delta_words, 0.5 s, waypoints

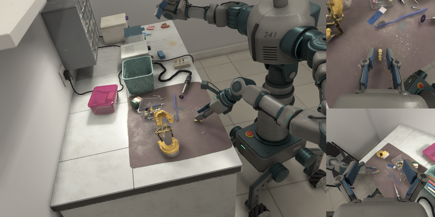R -35 361 1001, -34 45 -83, -83 28 49, 96. L 44 706 812, -68 68 27, 37 0 93, 27. Base. Camera 748, -9 63 77, 99 15 0

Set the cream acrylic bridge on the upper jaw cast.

R left 1 away 1 tipaway 0 L left 6 down 22 away 2 tipaway 0 close 4 B500500500
